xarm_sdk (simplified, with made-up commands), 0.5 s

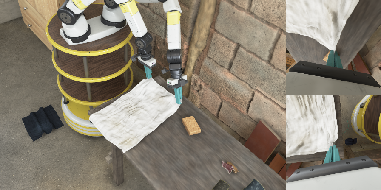R 544 92 94, 10 11 -99, -99 -10 -11, 2. L 806 111 93, 45 -11 -89, -3 99 -14, 2. Camera 1624 -768 1379, -55 42 -73, 58 82 3
right.set_servo_cartesian([544.4, 91.7, 93.8, -173.6, 5.8, -83.5])
right.set_gripper_position(14)
left.set_servo_cartesian([805.6, 111.3, 92.8, -170.9, 26.2, -174.0])
left.set_gripper_position(15)

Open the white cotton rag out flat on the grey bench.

right.set_servo_cartesian([541.3, 143.7, 45.9, -172.6, 6.7, -84.3])
right.set_gripper_position(1)
left.set_servo_cartesian([802.4, 163.5, 46.4, -173.6, 25.6, -174.6])
left.set_gripper_position(0)
